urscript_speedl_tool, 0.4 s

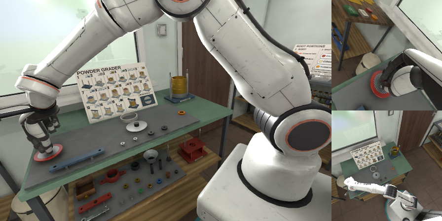R -465 340 447, -2 100 1, -85 -2 53, 2, tips 22 55 177, 34 78 178, 9 79 178, -14 58 87, -30 57 78. Base. Camera 392, -2 43 90, 100 6 0

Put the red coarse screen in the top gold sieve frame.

speedl(in_tool([0.000, 0.001, -0.030, 0.00, 0.00, 0.00]), a=5)
rq_move(254)
set_thumb([0.000, 0.000, 0.000])
set_index([0.000, 0.000, 0.000])
set_middle([0.000, 0.000, 0.000])
set_ring([0.000, 0.000, 0.000])
set_little([0.000, 0.000, 0.000])
set_base([0.000, 0.000, 0.000])
